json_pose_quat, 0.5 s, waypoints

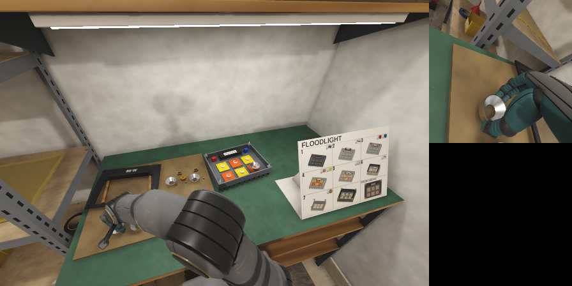R 387 371 32, 0 0 -100, 71 71 0, 43, tips 13 10 104, 17 65 106, 4 66 106. Base. Camera 21 133 619, 75 -25 -62, -31 -95 0
{"arm": {"position": [0.387, 0.371, 0.032], "rotation": [0.000, 0.384, 0.924, 0.001], "gripper": 0.043, "thumb": [0.013, 0.010, 0.104], "index": [0.017, 0.065, 0.106], "middle": [0.004, 0.066, 0.106]}, "base": [0.000, 0.000, 0.000]}

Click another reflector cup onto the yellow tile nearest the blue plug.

{"arm": {"position": [0.421, 0.303, 0.077], "rotation": [0.002, 0.432, 0.902, -0.004], "gripper": 0.025, "thumb": [0.014, 0.025, 0.102], "index": [0.017, 0.058, 0.104], "middle": [0.004, 0.059, 0.104]}}
